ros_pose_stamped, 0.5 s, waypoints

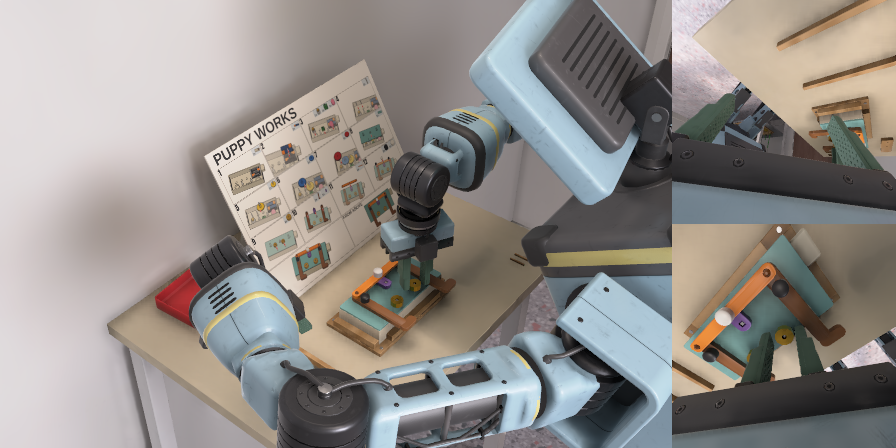R 445 64 67, 0 0 -100, -48 -88 0, 26. L 443 339 114, -34 -37 -86, 74 -67 -1, 110. Base. Camera -161 980 1068, 50 -59 -63, -77 -64 -1
right_pose: {position: {x: 0.4447, y: 0.0645, z: 0.0675}, orientation: {x: 0.968, y: -0.250, z: -0.002, w: 0.001}}
right_gripper: {position: 0.0265}
left_pose: {position: {x: 0.4432, y: 0.3392, z: 0.1136}, orientation: {x: 0.881, y: 0.394, z: -0.241, w: 0.102}}
left_gripper: {position: 0.1100}
base: {forward: 0.0000, left: 0.0000, turn_left: 0.000}

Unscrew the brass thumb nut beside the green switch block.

right_pose: {position: {x: 0.4446, y: 0.0642, z: 0.0645}, orientation: {x: 0.833, y: -0.553, z: 0.000, w: 0.005}}
left_pose: {position: {x: 0.4433, y: 0.3393, z: 0.1134}, orientation: {x: 0.881, y: 0.394, z: -0.241, w: 0.102}}
base: {forward: 0.0001, left: -0.0001, turn_left: 0.000}
